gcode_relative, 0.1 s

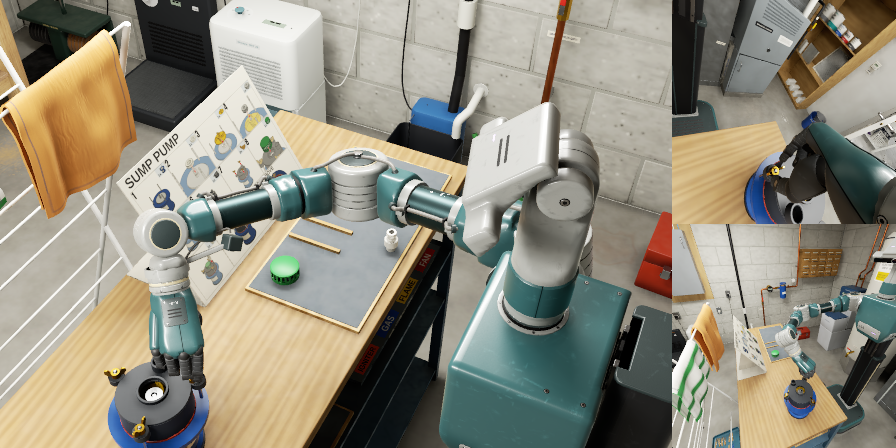R 515 75 183, 0 0 -100, -64 77 0, 10, tips 15 28 125, 15 65 125, 6 43 74, -10 40 66, -21 39 59. Base. Camera -16 620 1194, 33 -64 -70, -89 -45 -1

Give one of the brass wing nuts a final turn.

G91 G1 X0.3 Y-0.1 Z-2.2 A0.0 B0.0 C0.0 S10.2
